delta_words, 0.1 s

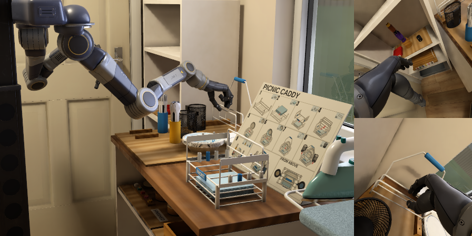R 191 416 1981, 32 94 12, 88 -34 34, 17, tips 15 31 124, 24 62 125, 7 63 125, -10 40 66, -21 39 59. L -296 353 2124, 0 100 0, -83 0 -55, 96, tips 15 12 123, 21 -106 124, 4 -106 125, -13 -107 122, -28 -104 102. Base. Camera 530, 0 23 97, 100 0 0

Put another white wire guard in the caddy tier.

R right 3 down 9 away 1 tipaway 0 close 1t500500500m500500500r500500500l500500500 L right 0 tipaway 0 B500500500
